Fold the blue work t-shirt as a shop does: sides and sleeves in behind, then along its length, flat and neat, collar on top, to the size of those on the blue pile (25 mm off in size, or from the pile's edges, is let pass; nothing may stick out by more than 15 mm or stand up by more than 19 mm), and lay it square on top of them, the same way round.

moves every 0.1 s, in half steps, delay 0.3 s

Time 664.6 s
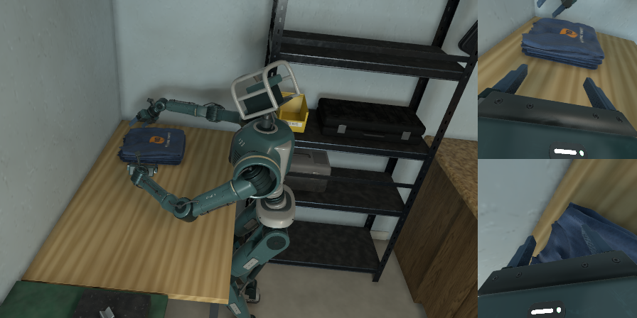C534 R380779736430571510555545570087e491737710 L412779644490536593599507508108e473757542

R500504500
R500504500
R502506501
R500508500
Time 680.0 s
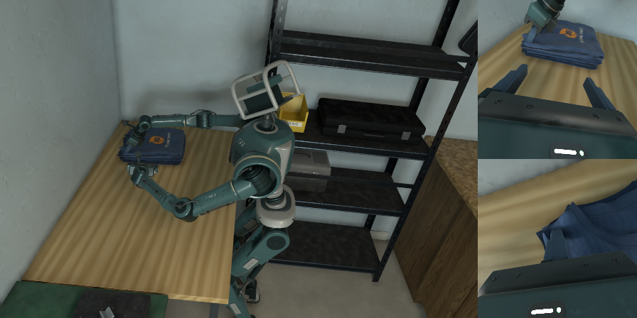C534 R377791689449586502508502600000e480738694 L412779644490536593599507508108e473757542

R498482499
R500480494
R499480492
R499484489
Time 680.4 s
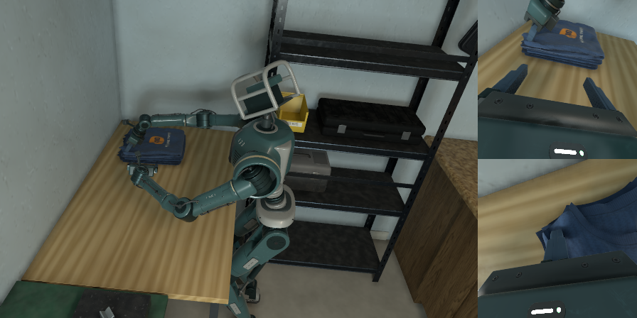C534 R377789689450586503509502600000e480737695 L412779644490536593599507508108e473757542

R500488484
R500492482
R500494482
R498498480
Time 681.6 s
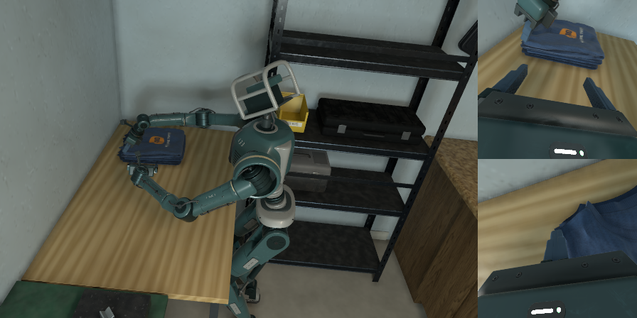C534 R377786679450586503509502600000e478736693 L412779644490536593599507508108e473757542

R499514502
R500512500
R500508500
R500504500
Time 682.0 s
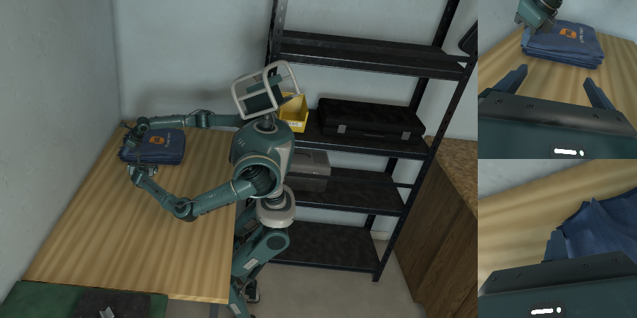C534 R377789679450586503509502600000e478737692 L412779644490536593599507508108e473757542

R499502502
R499502504
R499502504
R499502507
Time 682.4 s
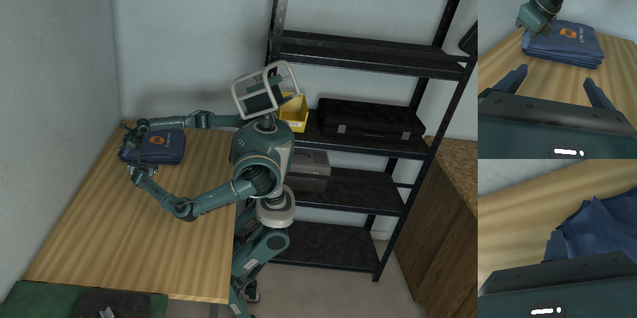C534 R377791679450586503509502600000e478738691 L412779644490536593599507508108e473757542

R499504507
R499504510
R499504510
R499502510
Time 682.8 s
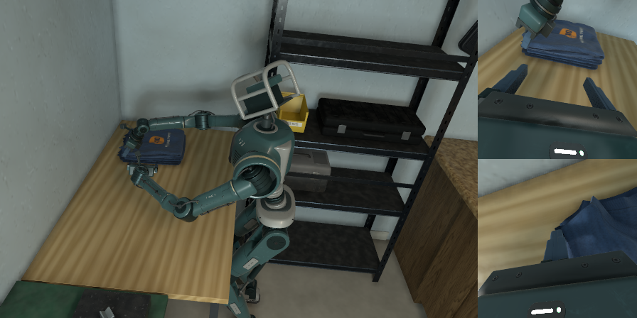C534 R376791680450586503509502600000e478738691 L412779644490536593599507508108e473757542

R499502507
R499502507
R501504508
R499506507
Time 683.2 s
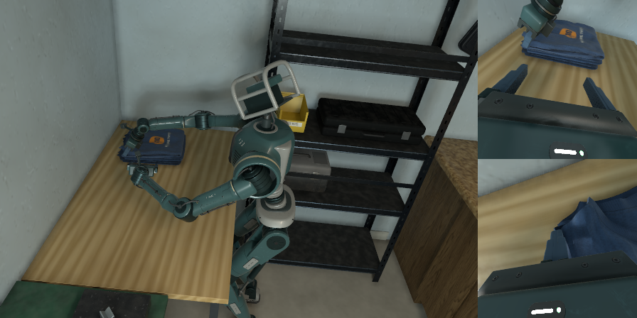C534 R376792682450586503509502600000e478738691 L412779644490536593599507508108e473757542

R500508506
R500508503
R500508503
R502510501
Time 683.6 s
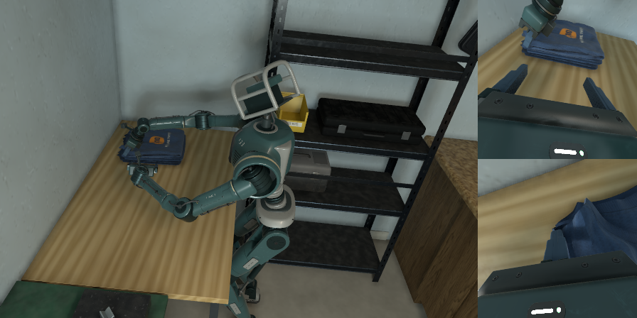C534 R376792683450586503509502600000e478738691 L412779644490536593599507508108e473757542

R502510501
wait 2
R500508503
R500504503
R502496501
R500490500
R500486494
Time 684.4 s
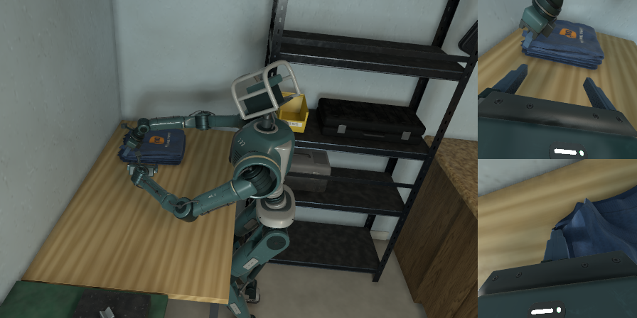C534 R376792683449586503509502600000e478738691 L412779644490536593599507508108e473757542

R500482487
R503480484
R506482484
R510484485
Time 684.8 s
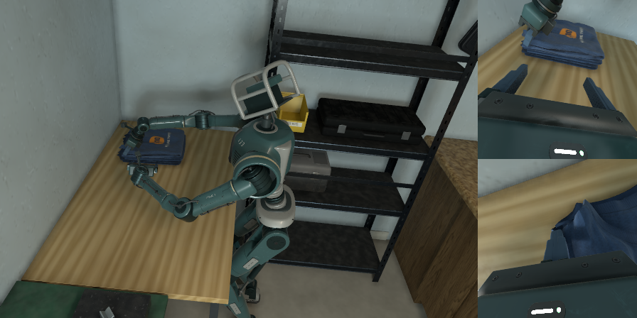C534 R376790682450586503509502600000e478737692 L412779644490536593599507508108e473757542

R515484486
R519486487
R519488490
R521488491
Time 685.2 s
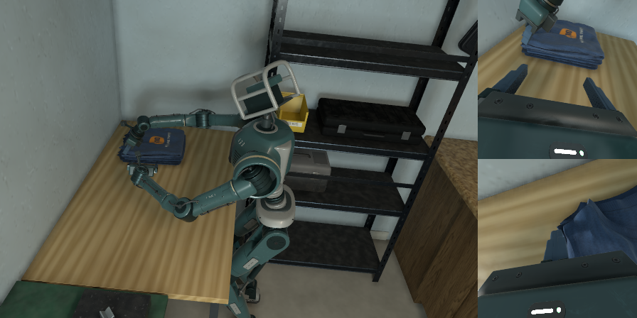C534 R378786679450586503509502600000e479736695 L412779644490536593599507508108e473757542

R522486495
R524486497
R523488498
R523488498
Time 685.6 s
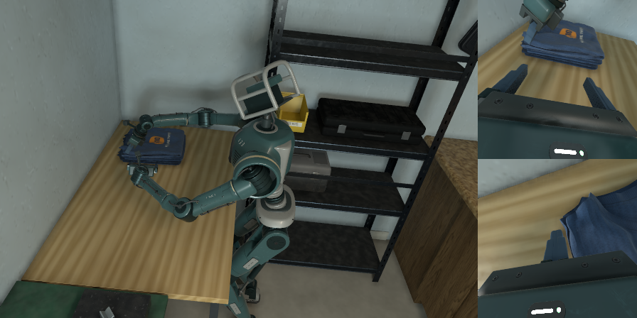C534 R382784677450586503509502600000e482736699 L412779644490536593599507508108e473757542

R523488501
R521488500
R521490500
R519492503
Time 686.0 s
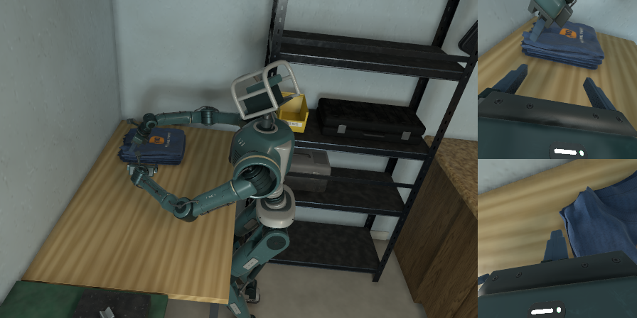C534 R388780677450586503509502600000e485736704 L412779644490536593599507508108e473757542

R516494503
R511494502
R507496501
R504498501
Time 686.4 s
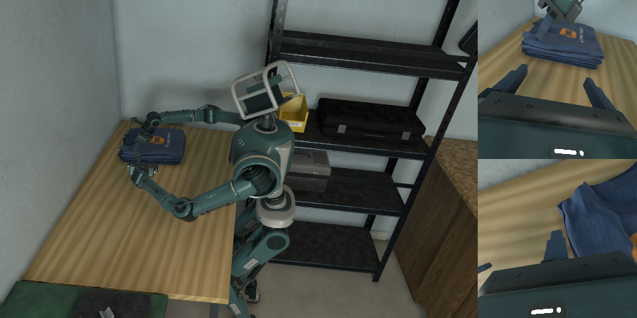C534 R391779677450586503509502600000e488736707 L412779644490536593599507508108e473757542

hold
hold
hold
R504500501501500498500
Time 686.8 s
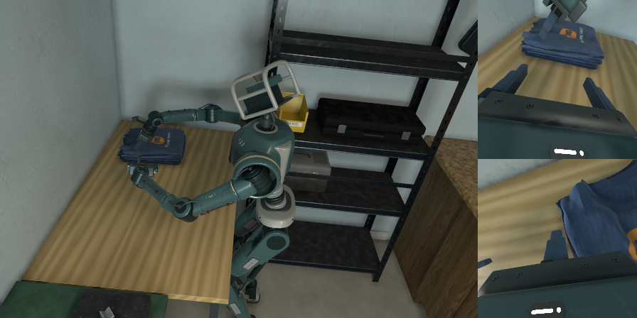C534 R393778678450586503509502600000e489736708 L412779644490536593599507508108e473757542

R510500501500500497500
R517498502500500497500
R524496502500500497500
R531496503500500494500
R536496504500500494500
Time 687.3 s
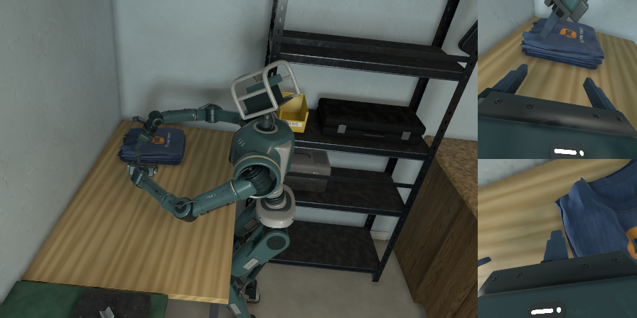C534 R394778678451587503509502600000e490736709 L412779644490536593599507508108e473757542

R537496506500500494500
R540496505500500494500e520488523
R539496504500500494500
R536494504500500494500
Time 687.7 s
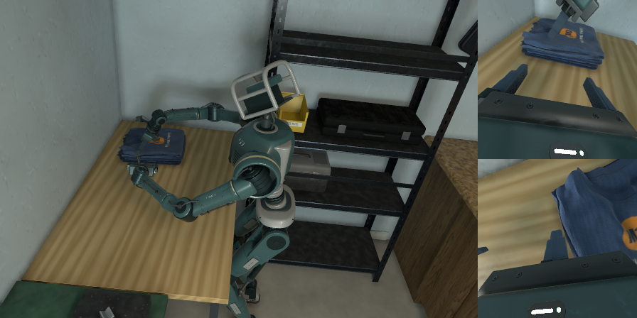C534 R402777679454589503509501600000e493735713 L412779644490536593599507508108e473757542

R533496505500500494500
R529496503500500494500
R521498503
R514498502500500497500
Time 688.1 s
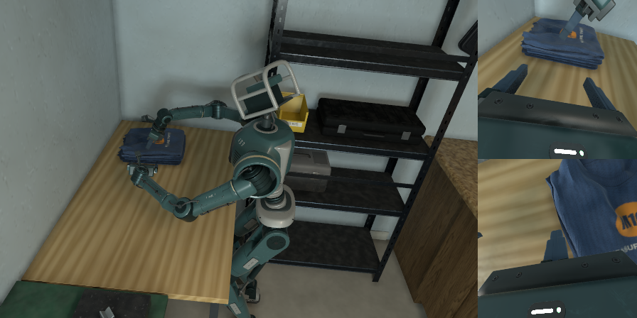C534 R409776680457590503509501600000e498733717 L412779644490536593599507508108e473757542

hold
hold
hold
R497502500
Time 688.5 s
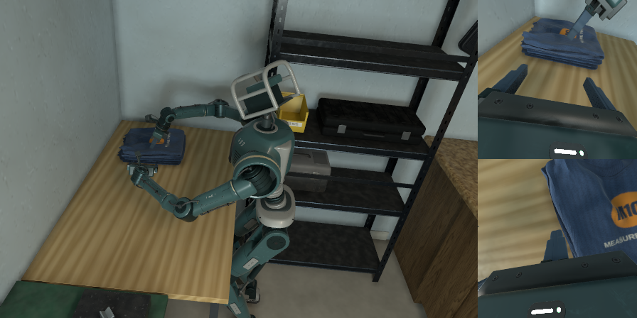C534 R413776680459591502509501600000e499733719 L412779644490536593599507508108e473757542

R494504500
R489506501499500502500
R486506501500500503500
R482508503
R482512503500500503500
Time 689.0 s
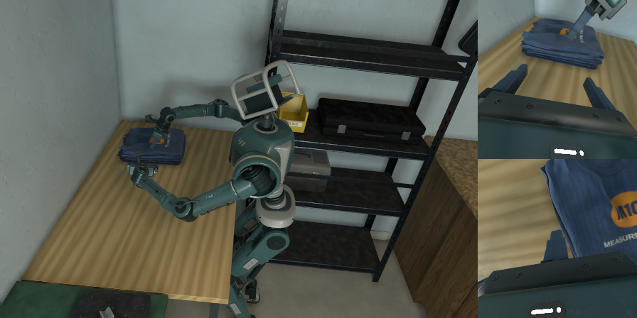C534 R412776680459591502509501600000e499733718 L412779644490536593599507508108e473757542

R480514504
R482516503500500503500
R482518503
R483520501
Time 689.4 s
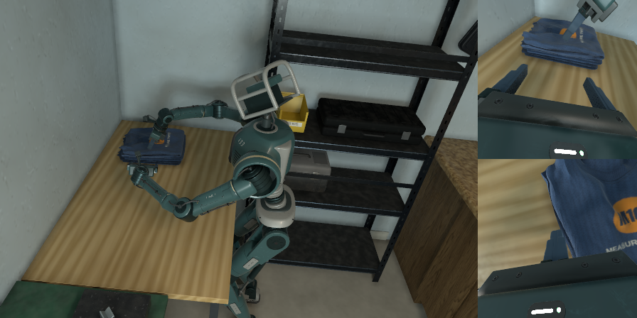C534 R408778681457590502509502600000e497734717 L412779644490536593599507508108e473757542

R485520503
R487522502
R492522501
R494522500
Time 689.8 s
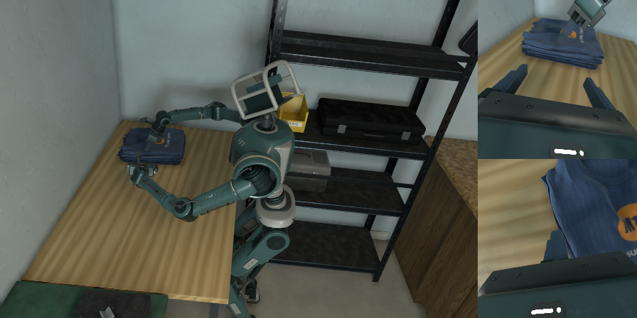C534 R404783681457590502509502600000e495736714 L412779644490536593599507508108e473757542

R496520502
R497518500
R498512499
R498508499
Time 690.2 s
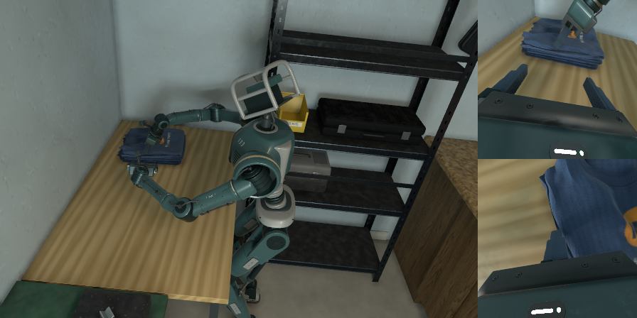C534 R403787681457590502509502600000e495737713 L412779644490536593599507508108e473757542

R499504502
R500504503
R500502503
R499502504
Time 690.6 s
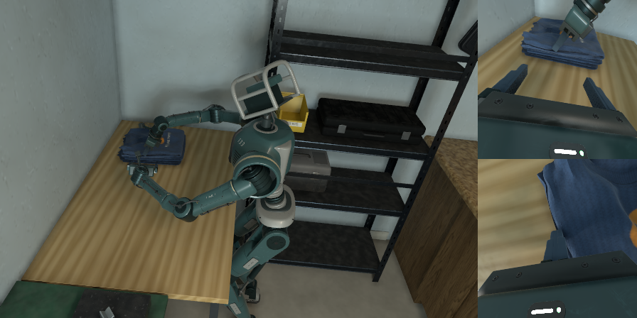C534 R402789681457590502509502600000e494738713 L412779644490536593599507508108e473757542

R499502504
R500504506
R499504507
R499506507
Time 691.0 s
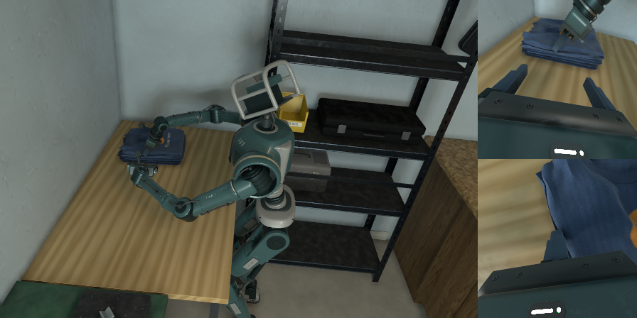C534 R402790682457590502509502600000e495738713 L412779644490536593599507508108e473757542

R499506504
R500506506
R500506506
R500506506
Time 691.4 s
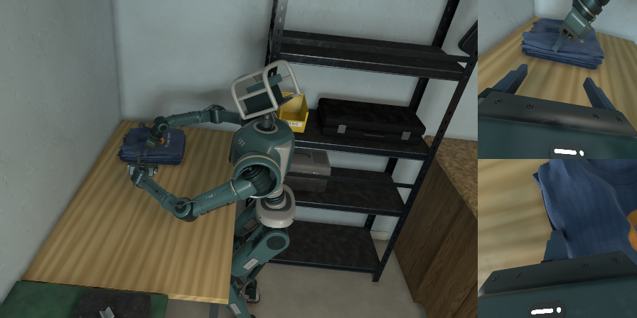C534 R402791684457590502509502600000e495739713 L412779644490536593599507508108e473757542

R499508504
R500508503
R500510503
R500508503
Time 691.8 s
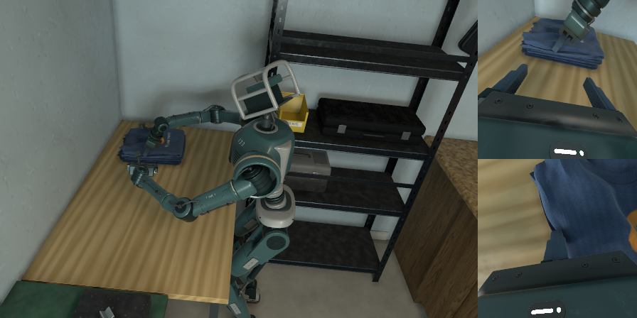C534 R402792684457590502509502600000e495739713 L412779644490536593599507508108e473757542

R499508504
R499506507500500500500
R501506508
R499506510
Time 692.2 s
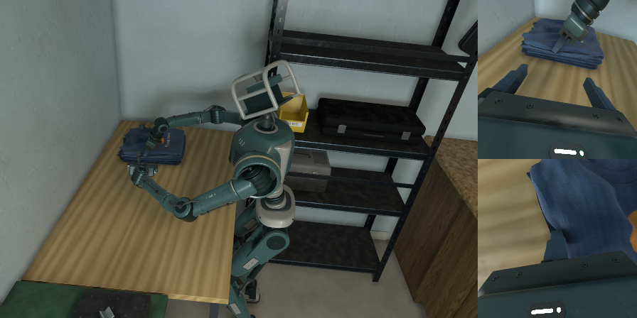C534 R402792685456590502509502600000e495739713 L412779644490536593599507508108e473757542

hold
R501506508
hold
hold
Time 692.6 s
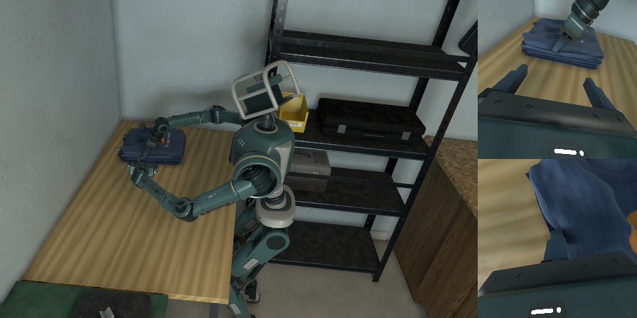C534 R402793686456590502509502600000e496739713 L412779644490536593599507508108e473757542

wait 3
R499506507
hold
R501506508
R501506508
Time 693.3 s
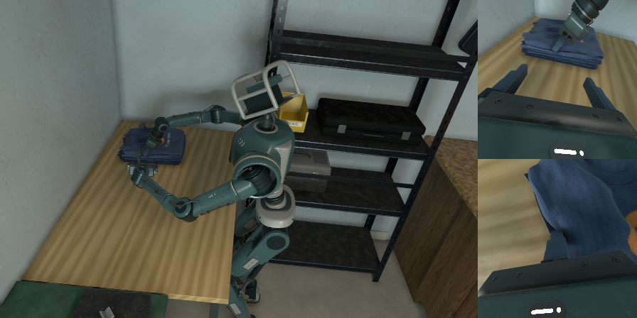C534 R402793686456590502509502600000e496739714 L412779644490536593599507508108e473757542

R501506508
R499506510
hold
R501506508
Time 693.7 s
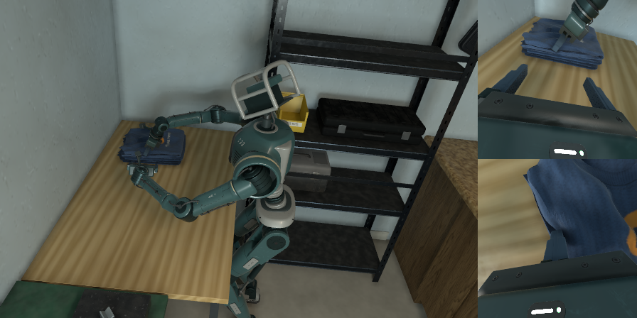C534 R402793687456590502508502600000e496739714 L412779644490536593599507508108e473757542

R501506508
hold
hold
hold
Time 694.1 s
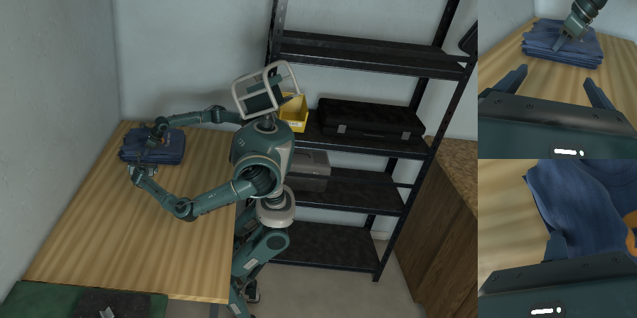C534 R402792687456590502508502600000e496739714 L412779644490536593599507508108e473757542

hold
R500502506
R500498506
R499494502
R498486496
R498482487
R499480483
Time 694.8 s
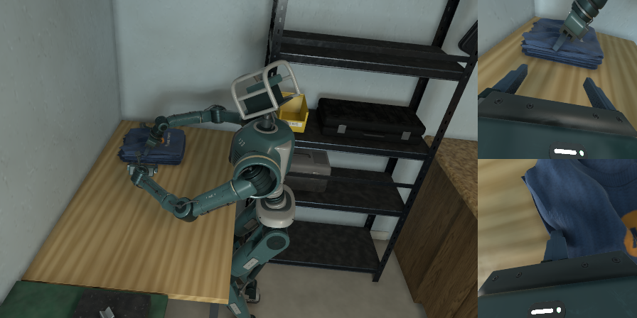C534 R402792688456590502509502600000e496739714 L412779644490536593599507508108e473757542

R496482480
R492482482
R486482483502500501500
R480484486500500503500
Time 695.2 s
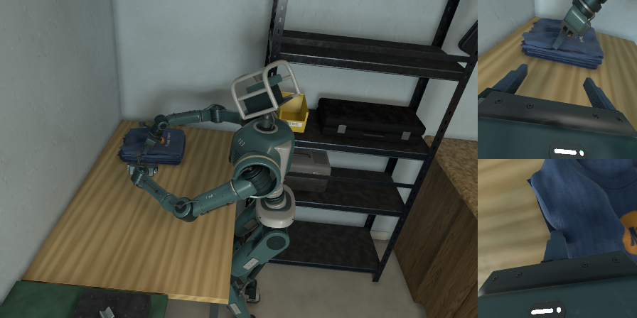C534 R402788685456590502509502600000e495738713 L412779644490536593599507508108e473757542

R478486489
R477488490
R474488491500500503500
R474492493
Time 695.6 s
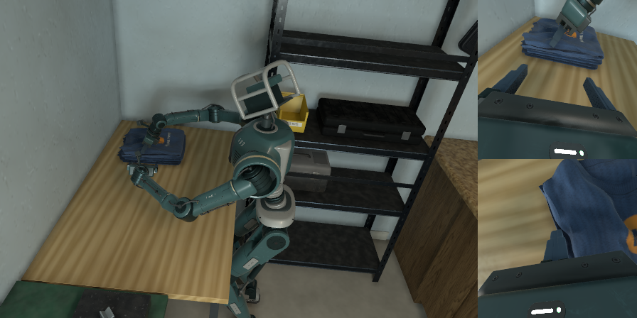C534 R399785682455589503509502600000e492737711 L412779644490536593599507508108e473757542

R473494495500500503500
R473494495500500503500
R471496497500500503500
R470498498500500503500
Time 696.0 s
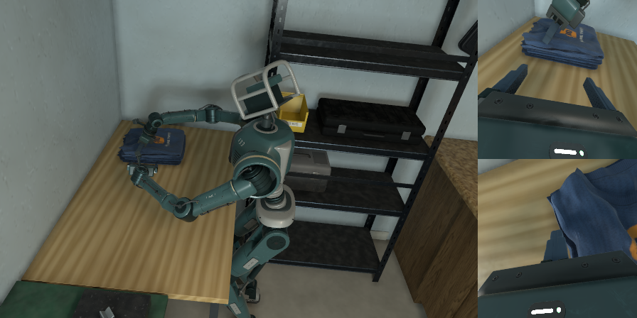C534 R393783680454589503509502600000e488736707 L412779644490536593599507508108e473757542

R472500499500500503500
R472500499500500503500
R473502501500500503500
R473502501500500503500
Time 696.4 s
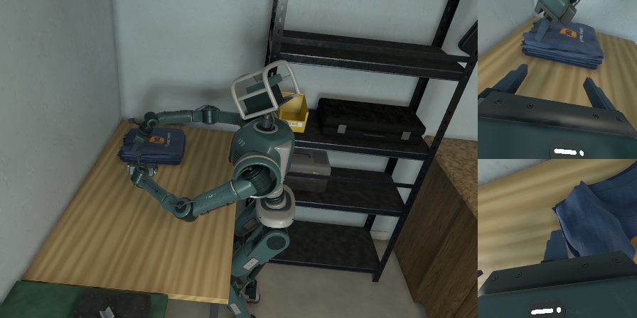C534 R387782680453588503509502600000e484736702 L412779644490536593599507508108e473757542

R476502500500500503500
R482502500500500503500
R487502500
R490502502
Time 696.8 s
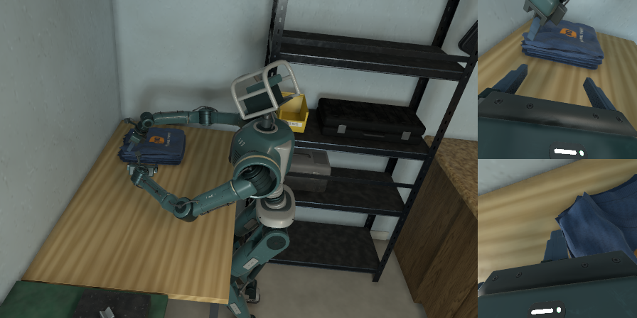C534 R381783680451587503509502600000e481735697 L412779644490536593599507508108e473757542

hold
R497500500
hold
hold
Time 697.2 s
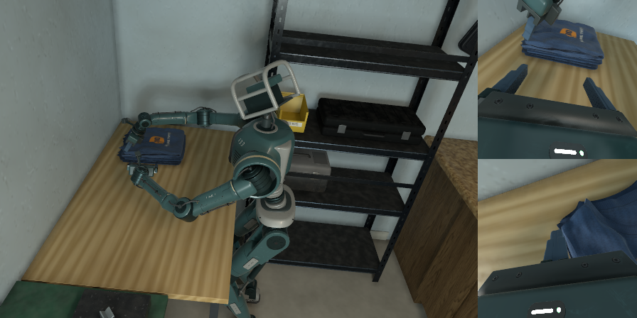C534 R379783680451587503509502600000e480735695 L412779644490536593599507508108e473757542

R497500500
R494502500502500501500
R490504499500500503500
R489506501
R486508501
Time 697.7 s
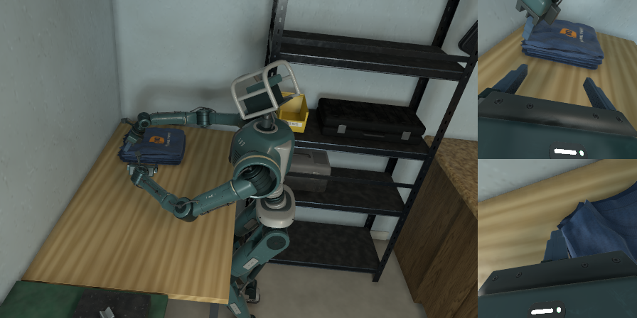C534 R378783680450587503509502600000e479735695 L412779644490536593599507508108e473757542

R483508501
R485512503500500503500
R487514502
R489518504
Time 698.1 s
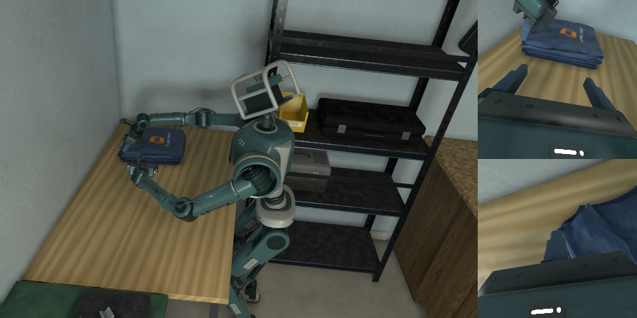C534 R375785680449586503509502600000e477735691 L412779644490536593599507508108e473757542

R492516503
R495516503
R499514504
R499510504
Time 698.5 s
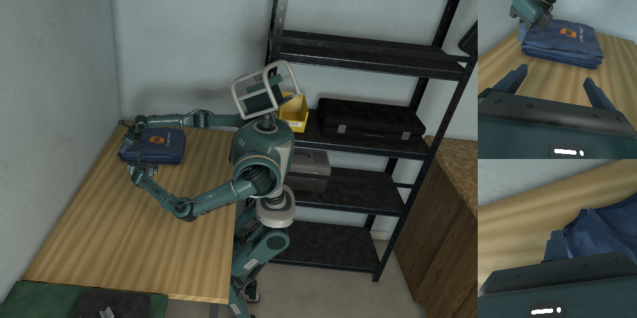C534 R373788681448586503509502600000e476736687 L412779644490536593599507508108e473757542

R499506502
R500504500
R500504500
R499504502
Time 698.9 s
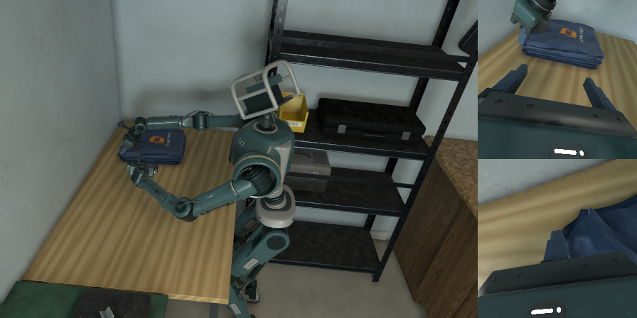C534 R372790681448586503509502600000e475736686 L412779644490536593599507508108e473757542

R500504500
R500504500
R502506501
R500508500
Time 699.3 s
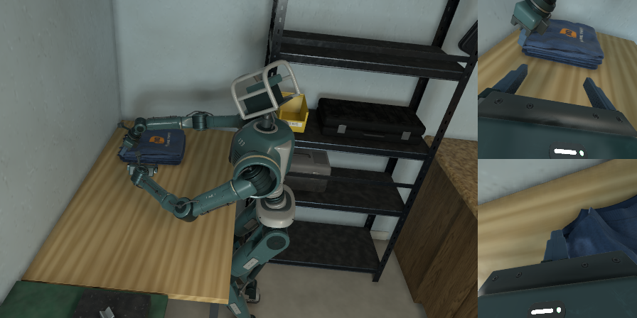C534 R372791681448586503509502600000e475736686 L412779644490536593599507508108e473757542

R500508500
R500510503
R500510506
R499508507
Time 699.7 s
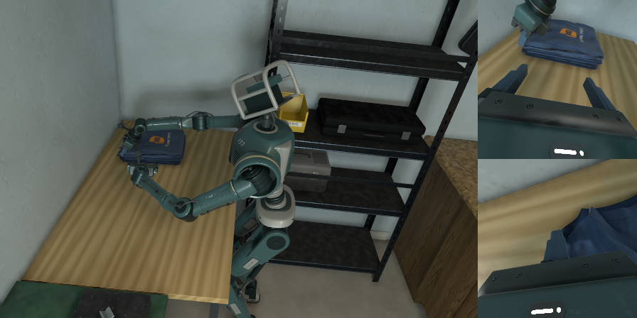C534 R372792681448586503509502600000e475737685 L412779644490536593599507508108e473757542

R501508508
R501508511
R501508511
R501508511
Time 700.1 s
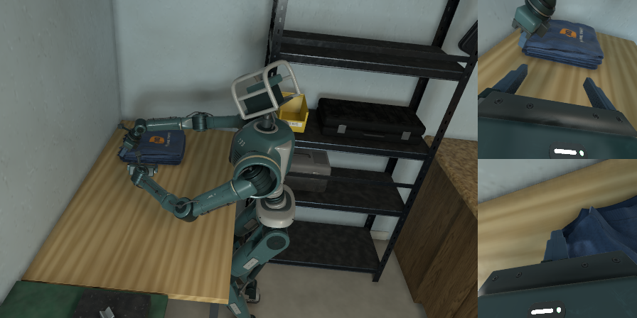C534 R372792682448585503509502600000e475737685 L412778644490536593599507508108e473757542

R501508511
hold
hold
R502508507
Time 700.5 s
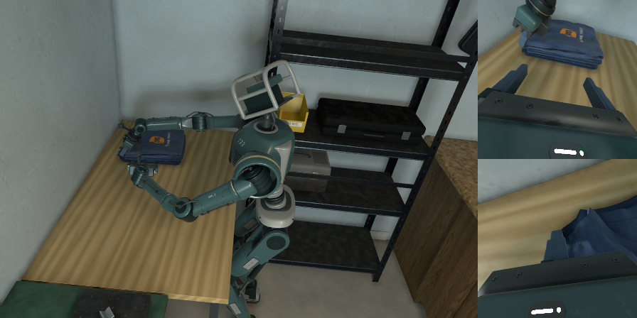C534 R372792683448585502508502600000e475737685 L412779644490536593599507508108e473757542

hold
hold
R502508507
hold
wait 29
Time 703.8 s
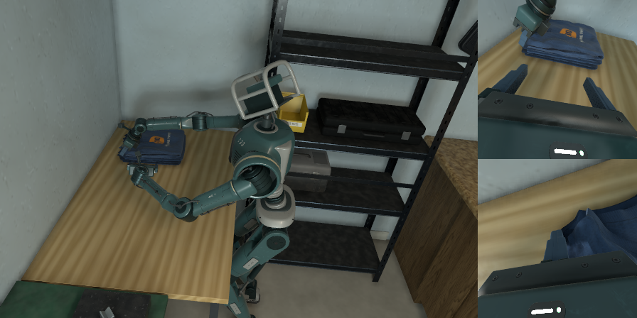C534 R372792683448585502508502600000e475737685 L412778644490536593599507508108e473757542

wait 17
R500504506
R502502504
R500496503
R500490500
R500482497
R498478493
R499476492
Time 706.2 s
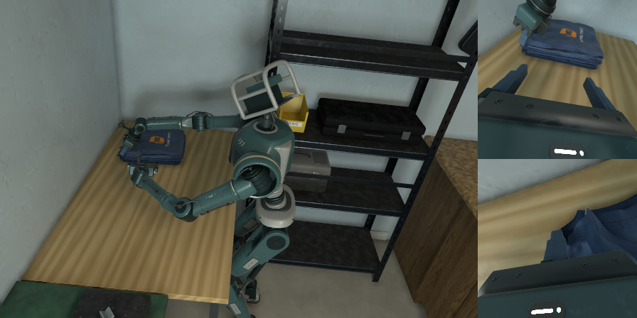C534 R372791684448586503509502600000e475736685 L412779644490536593599507508108e473757542

R499476492
R501478498
R506480505
R509482511
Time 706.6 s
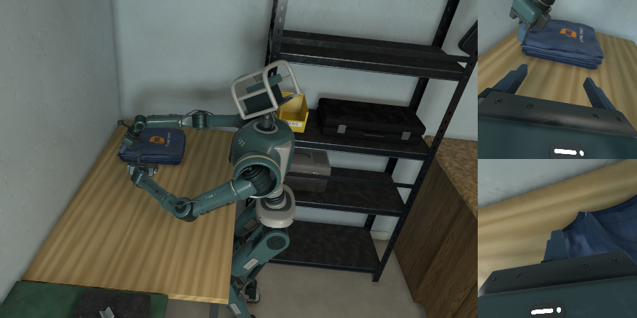C534 R372787682448586503509502600000e475735687 L412779644490536593599507508108e473757542

R513484516
R513488516
R514490517
R517492517
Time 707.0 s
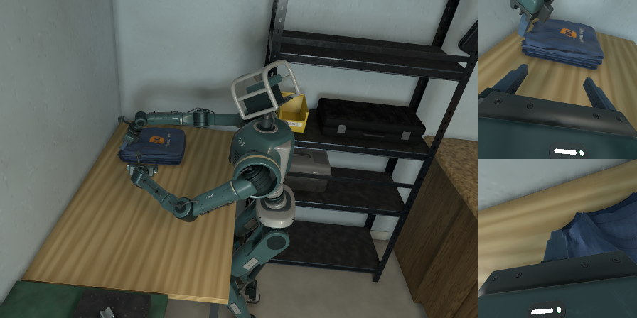C534 R374783684448586503509502600000e477734691 L412779644490536593599507508108e473757542

R516494519
R514496520e513494525
R513498516
R511500515
